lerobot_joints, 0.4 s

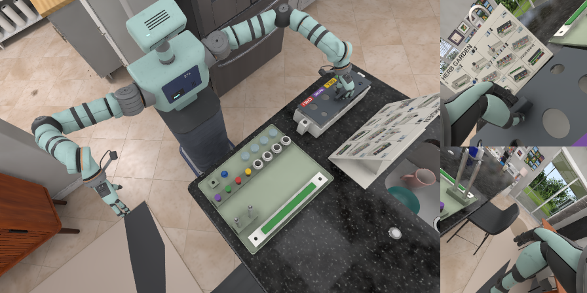R joints 108 116 -83 116 -112 84 -168, 416 -438 1189, 0 0 -100, 98 -18 0, 81, tips 13 -10 103, 18 89 104, 3 90 105. L joints 75 92 -76 75 116 -55 18, 550 535 1042, -3 0 -100, -100 -5 3, 9, tips 13 -28 105, 21 -50 106, 5 -50 105. Torso joints 270. Base. Camera 795 -179 1904, -41 15 -90, 59 80 -13
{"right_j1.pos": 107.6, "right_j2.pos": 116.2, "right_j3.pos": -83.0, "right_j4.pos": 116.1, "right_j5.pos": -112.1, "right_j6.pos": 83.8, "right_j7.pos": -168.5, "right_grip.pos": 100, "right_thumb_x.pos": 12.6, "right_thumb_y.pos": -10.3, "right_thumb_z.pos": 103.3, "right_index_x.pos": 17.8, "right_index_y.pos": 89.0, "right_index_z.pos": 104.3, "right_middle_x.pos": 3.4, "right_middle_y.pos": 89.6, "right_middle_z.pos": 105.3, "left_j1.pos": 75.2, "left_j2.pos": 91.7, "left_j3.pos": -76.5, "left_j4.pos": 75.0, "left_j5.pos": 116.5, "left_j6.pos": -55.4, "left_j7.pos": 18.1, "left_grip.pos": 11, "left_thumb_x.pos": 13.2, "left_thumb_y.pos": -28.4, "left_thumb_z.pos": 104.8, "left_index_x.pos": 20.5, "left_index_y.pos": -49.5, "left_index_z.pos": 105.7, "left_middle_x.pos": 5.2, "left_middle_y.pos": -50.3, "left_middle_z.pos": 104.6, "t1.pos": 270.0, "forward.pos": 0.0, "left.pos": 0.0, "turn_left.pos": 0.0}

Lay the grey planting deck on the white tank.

{"right_j1.pos": 107.6, "right_j2.pos": 116.3, "right_j3.pos": -83.0, "right_j4.pos": 116.1, "right_j5.pos": -112.0, "right_j6.pos": 83.7, "right_j7.pos": -168.5, "right_grip.pos": 100, "right_thumb_x.pos": 12.6, "right_thumb_y.pos": -10.3, "right_thumb_z.pos": 103.3, "right_index_x.pos": 17.8, "right_index_y.pos": 89.0, "right_index_z.pos": 104.3, "right_middle_x.pos": 3.4, "right_middle_y.pos": 89.6, "right_middle_z.pos": 105.3, "left_j1.pos": 74.3, "left_j2.pos": 91.4, "left_j3.pos": -76.6, "left_j4.pos": 75.2, "left_j5.pos": 115.9, "left_j6.pos": -54.1, "left_j7.pos": 18.0, "left_grip.pos": 0, "left_thumb_x.pos": 16.4, "left_thumb_y.pos": -47.5, "left_thumb_z.pos": 97.7, "left_index_x.pos": 18.4, "left_index_y.pos": -39.1, "left_index_z.pos": 101.9, "left_middle_x.pos": 4.7, "left_middle_y.pos": -43.5, "left_middle_z.pos": 101.7, "t1.pos": 270.0, "forward.pos": -0.1, "left.pos": -0.1, "turn_left.pos": 0.0}
